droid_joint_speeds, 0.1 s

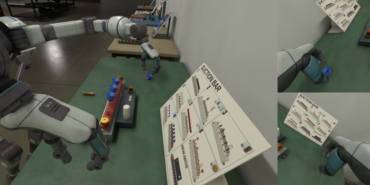R joints 132 51 -77 87 79 -73 22, 892 -282 183, 0 0 -100, 96 27 0, 38, tips 21 29 153, 34 87 155, 9 87 154. L joints 136 66 -95 87 90 -58 5, 852 468 74, -1 0 -100, -96 27 1, 53, tips 21 -21 154, 34 -95 155, 9 -94 155. Torso joints 272. Base. Camera 1069 -444 497, -25 80 -54, 94 33 5

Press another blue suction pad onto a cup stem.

[0.00, -0.01, 0.00, -0.01, 0.00, 0.00, 0.00, 0.68, 0.000, 0.000, 0.000, 0.000, 0.000, 0.000, 0.000, 0.000, 0.000, -0.04, 0.01, -0.01, 0.00, -0.05, 0.06, 0.04, 0.55, 0.000, 0.000, 0.000, 0.000, 0.000, 0.000, 0.000, 0.000, 0.000, 0.000, 0.000, 0.000, 0.00]
